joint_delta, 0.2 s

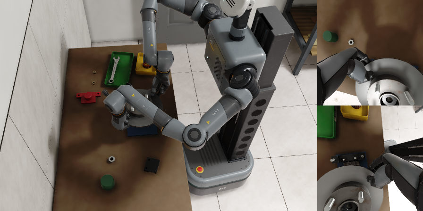R joints 96 58 -98 123 -92 61 47, 414 -30 134, 57 43 -70, -56 -42 -72, 7, tips 15 42 120, 25 66 125, 6 64 126, -14 42 57. L joints 59 42 -51 90 81 -99 91, 564 82 131, -59 -43 -68, -54 -42 73, 9, tips 15 -39 121, 25 -66 124, 6 -62 126, -13 -42 56. Torso joints 627. Base. Camera 638 984 1426, -15 -58 -80, -97 23 1

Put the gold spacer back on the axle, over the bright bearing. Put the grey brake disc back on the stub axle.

R490488491498488501507493t507531482i498475490m500475486r500499500 L488503490515474516506491t508465480i498524491m500523486r500500501 T501 B500500501
